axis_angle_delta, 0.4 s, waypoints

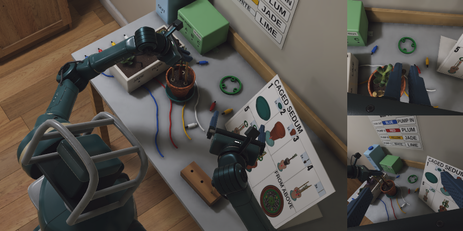R 431 -119 496, 74 54 -40, 55 -83 -11, 110. L 596 246 254, 64 -22 -73, -32 -95 0, 12. Base. Camera -122 -465 1623, 34 36 -87, 76 -65 2

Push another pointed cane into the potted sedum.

right position: 0.0 0.0 0.0
left position: -2.3 -2.7 3.7; rotation: 0.72 -0.26 -0.64 0.9; gripper: 3.0
base: 0.0 0.0 0.0
